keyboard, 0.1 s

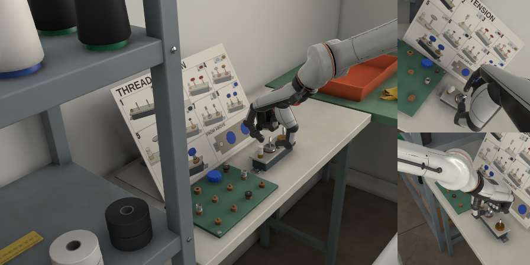R 162 605 1016, 0 100 0, -75 0 66, 20, tips 24 37 155, 24 94 157, 9 62 95, -14 60 84, -32 58 75. Base. Camera 656, -2 48 88, 100 5 0

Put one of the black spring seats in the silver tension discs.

> a1 r7 s1 e2 z2 middle -1 -1 4 ring 0 -2 6 little -1 1 3
